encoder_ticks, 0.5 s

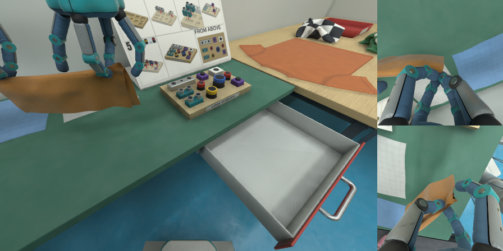R joints 86 0 -67 68 79 -90 -100, 396 134 930, 0 7 -100, -100 -5 0, 0, tips 0 1 119, 40 0 123, 0 14 120, -75 0 122. L joints 65 74 -65 125 -94 86 -156, 374 299 932, 1 3 -100, -77 64 1, 0, tips 0 2 124, 11 0 115, 0 -5 123, -7 0 123. Torso joints 445. Base. Head 0 46. Camera 155 1 1039, 70 0 -72, 0 -100 0
3030,2043,1287,2823,2942,1029,913,0,0,1,119,40,0,123,0,14,120,-75,0,122,2787,2894,1308,3466,979,3024,278,0,0,2,124,11,0,115,0,-5,123,-7,0,123,445,0,0,2048,2048,2570

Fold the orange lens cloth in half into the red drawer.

3029,2045,1288,2822,2942,1029,912,0,0,17,106,41,0,123,0,-11,103,-75,0,122,2787,2893,1308,3465,979,3024,278,0,0,-25,103,0,0,109,0,28,93,26,0,94,445,9,9,1889,2047,2570
